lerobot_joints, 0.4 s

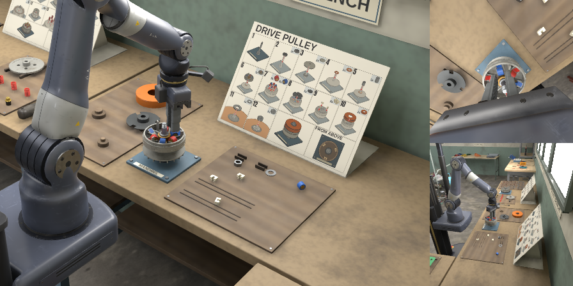R joints 3 23 101 0 56 24, 436 -22 104, -1 0 -100, -45 -89 1, 19. Torso joints 447. Base. Camera -681 -969 1000, 68 49 -54, 61 -79 5
{"j1.pos": 2.7, "j2.pos": 23.5, "j3.pos": 100.9, "j4.pos": -0.5, "j5.pos": 56.1, "j6.pos": 24.3, "grip.pos": 17, "t1.pos": 446.8, "forward.pos": 0.0, "left.pos": 0.0, "turn_left.pos": 0.0}

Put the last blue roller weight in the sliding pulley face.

{"j1.pos": 8.8, "j2.pos": 23.4, "j3.pos": 95.3, "j4.pos": -0.4, "j5.pos": 61.8, "j6.pos": 18.8, "grip.pos": 21, "t1.pos": 446.7, "forward.pos": 0.0, "left.pos": -0.1, "turn_left.pos": 0.0}
